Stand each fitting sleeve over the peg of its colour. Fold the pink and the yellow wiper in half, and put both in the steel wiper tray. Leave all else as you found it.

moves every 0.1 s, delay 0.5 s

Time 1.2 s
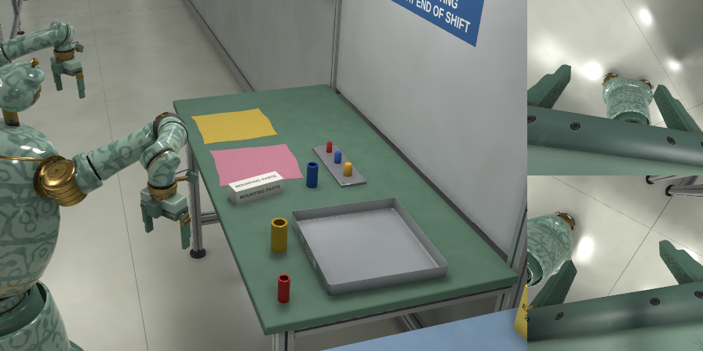C530 R445727562500600501582501443110e440686633 L331717768500600500583501444110e264684751

hold
R499497499 L499496499e498494497
R499491498e497491498 L499489498e498483493
R499483498501500499500e494483497 L499480497501500499500e498473489
R498477498e493478497 L498474498e498469487
R498475499e492477498 L498474499e501470488
R500477500e492479499 L500476500e502473490
R500479500e493480499 L500479500e502476491
R500480500e494482499 L500481499e502478492
R500482500e494483499 L500482500e502480493
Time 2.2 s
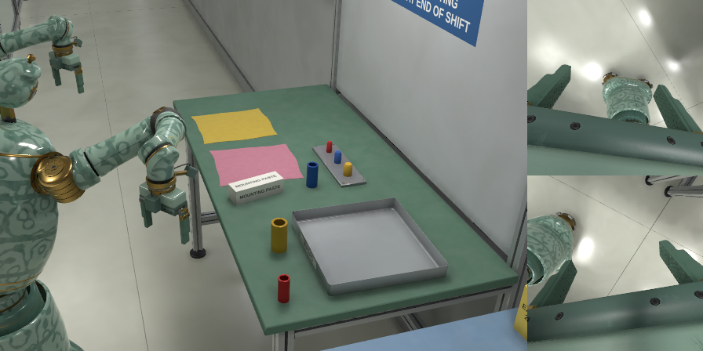C530 R444720562500600501582500443110e438679632 L331709768500600501583501444110e264673747

R500482500e494483499 L500483501e503480493
R500482501e494483500 L500483500e503481494
R500484501e495486500 L500485500500500500500e503483495
R500489501500500501500e497490501 L501491501e503486496
L501498502
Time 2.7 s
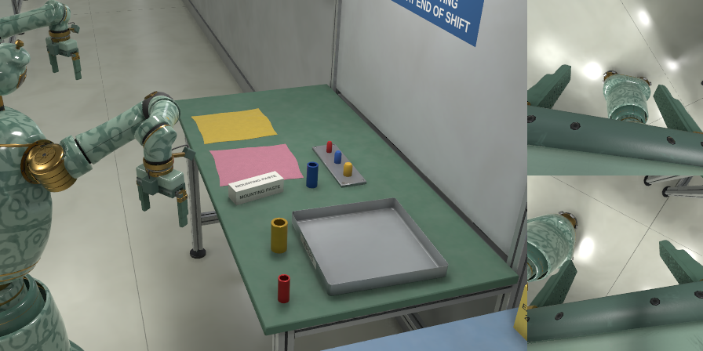C530 R444708562500600501582500443110e434668632 L331698768500600501583501444110e265660742

L500501501500500500500
hold
hold
L499498498500500500500
L500498499
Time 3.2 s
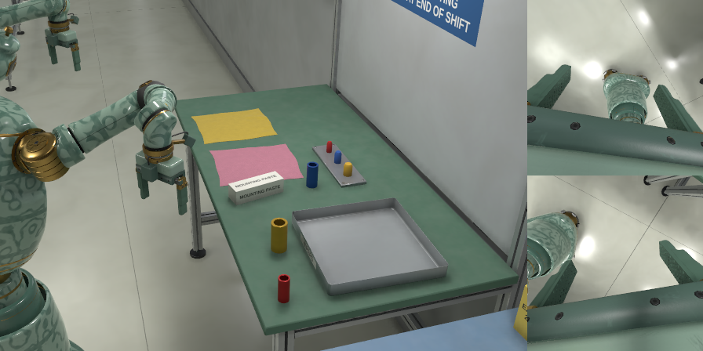C530 R444702562499600501582501443110e432662632 L331692768500600501582501443110e266652740

R500499499499501500500
R498499498498503500500
R496499496498506500500
R495498494497509500500
R494496492496512500500
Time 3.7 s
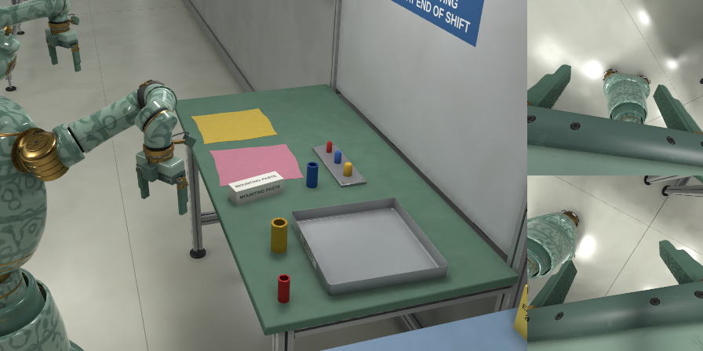C530 R444702562499600501582501443110e432662632 L331692768500600500582501443110e267652740

R492495490494515500500
R491495489493517500500
R490493488492520499500
R488491488491523498500
R487489487489525497500
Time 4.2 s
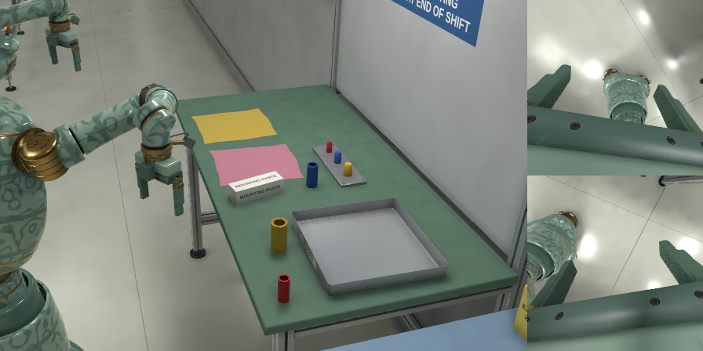C530 R443701560499600496573498432110e433666632 L331692768500600500582501443110e267652740

R487486487487526496500e506522494
R487484488486528494500e505522494
R487481489484529491500
R486479490482530489500
R487476493481531487500
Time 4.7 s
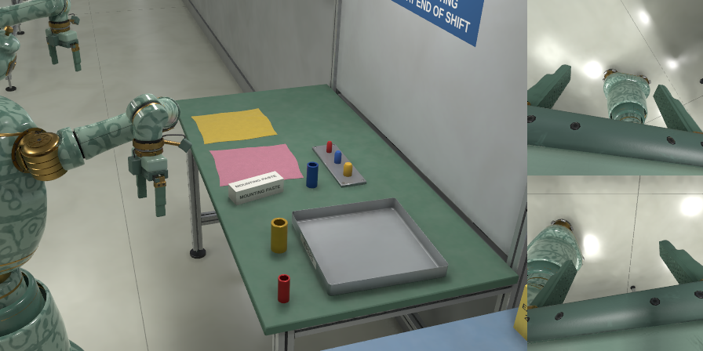C530 R437697554497598480541483410110e437676629 L331692768500600500582501443110e267652740

R488473496479531484500e504528486
R489471499477529481500e502527484
R491468503475528478500e502531480
R493467507473526475500e500529477
R495467512472523472500e499529476
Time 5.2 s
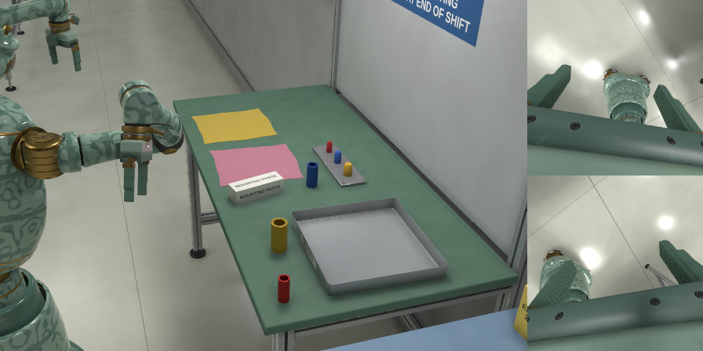C530 R430686548495588452483452414110e440690624 L331692768500600500582501443110e267652740

R498467518470519468500e497527474
R501467524468514466500e495526471
R504469530468509465500e494523469
R507473535467502467500e493520467
R509476541465495473500e492517465
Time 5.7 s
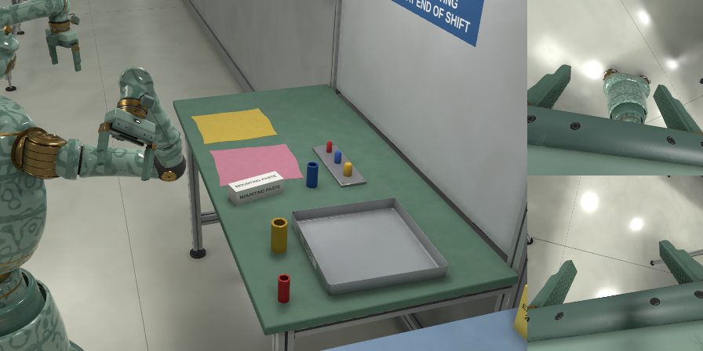C530 R425668551495558418424445466110e440706613 L331692768500600500582501443110e267652740

R512479547464491484500e491512464
R513482554461491498500e490507463
R515487562456495514500e490501462
R517495572449503528500e490496461
R518505585439517538500e491490463
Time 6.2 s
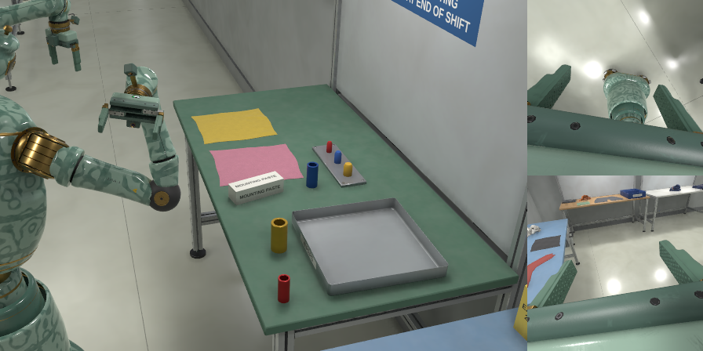C530 R428652569504499400400493496110e437718596 L331692768500600500582501443110e267652740

R515516595431532538500e493485468
R508522592434538526500e497483478
R499520582442535511500e499487489
R491513573452530499500e501493497
R486507565460524491500e503496503
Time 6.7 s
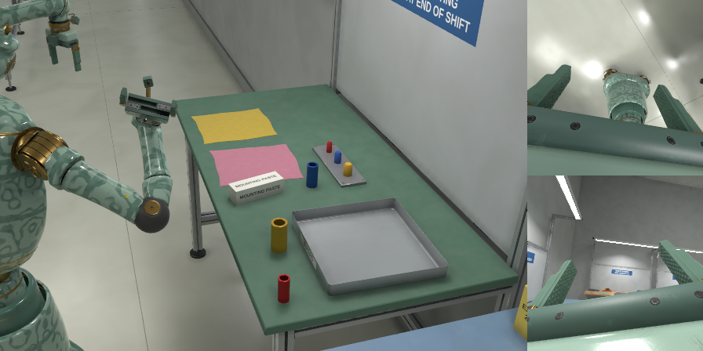C530 R436647608523424439409462514110e432718575 L331692768500600500582501443110e267652740

R482503562465521486500e505496507
R480503560468517483500e505498509
R478505558470514480500
R477509556471513478500
R477513554472511477500
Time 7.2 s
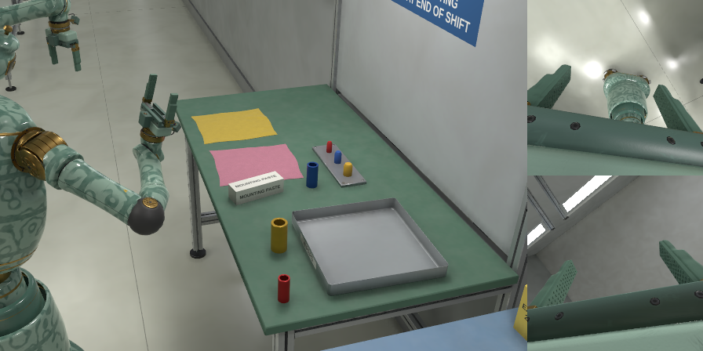C530 R434656651522404515450501586110e432715571 L331692768500600501582501443110e267652740

R476518551473509476500
R475522548474507474500
R475526542475504473500
R474530538475502472500
R475532531476501471500
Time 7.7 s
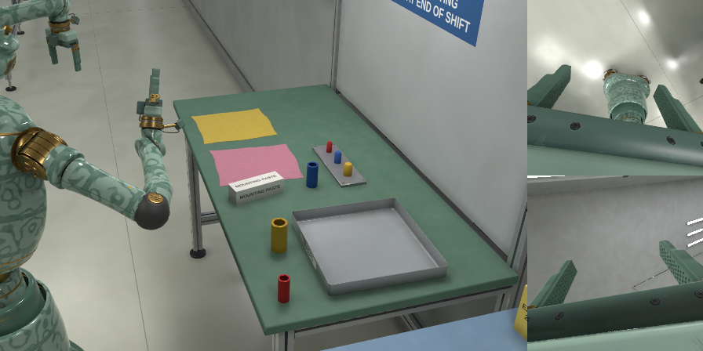C530 R422662682499420560485560579110e435715578 L331692768500600501582501443110e267652740

R476534526477499470500
R477536520479496470500
R479536513480495469500
R482536507481493469500
R485536502482491470500
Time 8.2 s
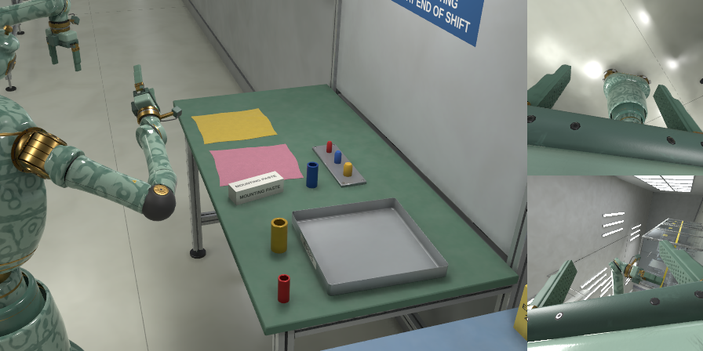C530 R409678704475461589528585545110e437713586 L331692768500600501582501443110e267652740

R488534497483489471500
R492532493484489472500
R495531489485488472500
R499528486486487473500
R503525483486486474500
